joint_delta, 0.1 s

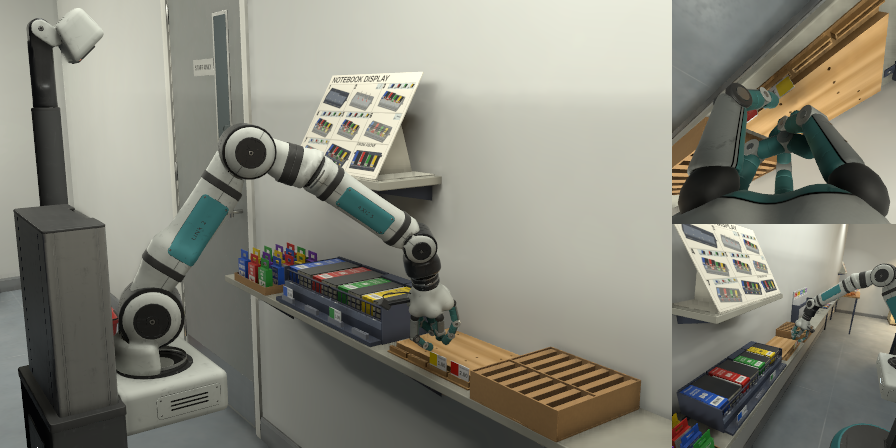R joints 17 27 99 18 39 -29, 662 -132 82, 32 10 -94, 95 -3 32, 21, tips 0 -24 145, -14 4 118, 9 13 146, -9 13 147, 20 7 92. Torso joints 559. Base. Camera -347 -1274 637, 54 82 -19, 84 -55 -2

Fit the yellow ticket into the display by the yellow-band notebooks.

R502509505513486486499t500502498i497501495m500500500r500500500l500500503 B500500500
